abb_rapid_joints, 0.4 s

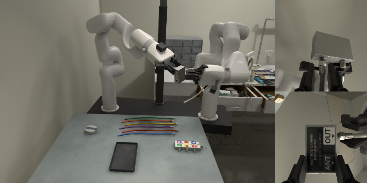R joints 58 -15 -2 130 51 -1 143, 430 101 371, 52 75 -41, -74 63 21, 44. L joints 9 -36 -21 156 87 77 -6, 398 175 328, 30 -95 5, 42 18 89, 20. Camera 1442 110 665, -91 -16 -38, -17 98 0
T_ROB_R: MoveAbsJ [57.8,-14.6,-2.2,129.5,50.5,-0.8,142.7], vmax, fine, tool0;
T_ROB_R: g_MoveTo 44.1;
T_ROB_L: MoveAbsJ [9.3,-36.1,-21.3,156.5,86.8,77.0,-6.0], vmax, fine, tool0;
T_ROB_L: g_MoveTo 19.8;

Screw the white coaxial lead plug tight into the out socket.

T_ROB_R: MoveAbsJ [57.9,-14.6,-2.2,129.5,50.6,-0.8,142.7], vmax, fine, tool0;
T_ROB_R: g_MoveTo 34.4;
T_ROB_L: MoveAbsJ [9.7,-36.9,-21.8,159.0,91.4,77.1,-3.0], vmax, fine, tool0;
